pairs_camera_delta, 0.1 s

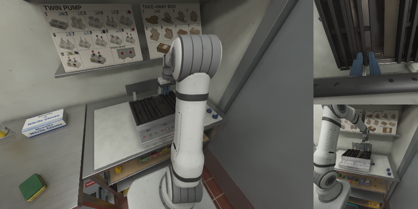R 64 -82 763, -2 70 72, -93 26 -27, 13. Base. Camera 1542, 0 -73 -68

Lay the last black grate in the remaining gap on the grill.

position x=-26 y=-25 z=+42 rotation rx=+4.8 ry=-0.9 rz=+2.4 grip=-13 | base forward=+0 left=+0 turn_left=+0.0
